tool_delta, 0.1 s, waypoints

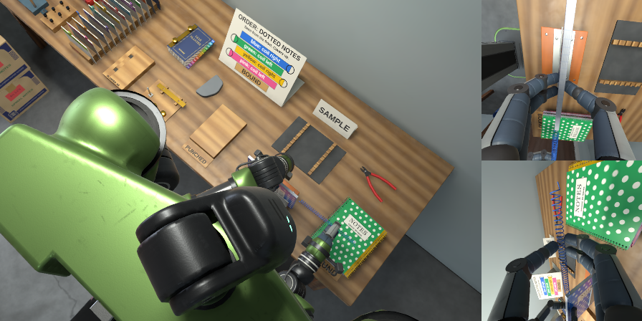R 263 1167 218, 54 57 62, -35 82 -45, 9, tips 0 -14 145, 12 12 147, -12 12 147. L 100 1185 371, 0 100 0, 67 0 74, 4, tips 0 10 144, 12 -11 146, -12 -11 146. Base. Camera 1336, -1 94 35, 100 1 0

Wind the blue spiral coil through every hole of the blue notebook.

R500499499511500500491t500503499i500497499m500497499 L500500499500499500496t500492497i500508497m500507498 B500500500
